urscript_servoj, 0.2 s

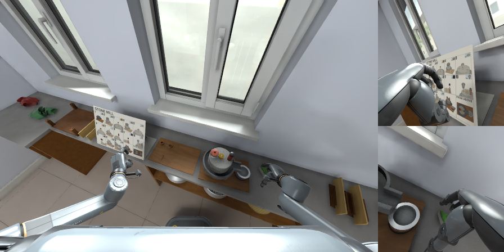R joints -33 61 -21 110 -5 -32 88, 368 -413 141, 6 13 -99, 89 -45 0, 68, tips 17 -11 122, 29 103 124, 6 44 75, -13 40 66. L joints -8 65 -53 103 -54 -59 147, 451 342 192, 58 3 -81, -68 -53 -51, 13, tips 17 -26 108, 26 -67 109, 6 -44 75, -13 -40 67. Torso joints 838. Base. Head 0 50. Camera 127 0 848, 64 0 -77, 0 -100 0
servoj([-0.5748, 1.0563, -0.3631, 1.9187, -0.0951, -0.5618, 1.5364]) # right
rq_move(75) # right
set_thumb([0.017, -0.011, 0.122]) # right
set_index([0.029, 0.103, 0.124]) # right
set_middle([0.006, 0.044, 0.075]) # right
set_ring([-0.013, 0.040, 0.066]) # right
servoj([-0.1464, 1.1417, -0.9262, 1.8063, -0.9480, -1.0318, 2.5651]) # left
rq_move(221) # left
set_thumb([0.017, -0.026, 0.108]) # left
set_index([0.026, -0.067, 0.109]) # left
set_middle([0.006, -0.044, 0.075]) # left
set_ring([-0.013, -0.040, 0.067]) # left
set_torso([0.838])
set_base([0.000, 0.000, 0.0000])
set_head([0.0022, 0.8727])

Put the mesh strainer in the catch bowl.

servoj([-0.6083, 1.0590, -0.3377, 1.9351, -0.0997, -0.5656, 1.5489]) # right
set_thumb([0.017, -0.011, 0.123]) # right
set_index([0.029, 0.103, 0.125]) # right
set_middle([0.006, 0.044, 0.074]) # right
set_ring([-0.013, 0.041, 0.066]) # right
servoj([-0.1408, 1.1329, -0.9144, 1.7804, -0.9198, -1.0407, 2.5694]) # left
rq_move(220) # left
set_thumb([0.017, -0.025, 0.107]) # left
set_middle([0.006, -0.044, 0.074]) # left
set_ring([-0.013, -0.040, 0.066]) # left
set_base([0.000, 0.000, 0.0001])
set_head([0.0048, 0.8719])
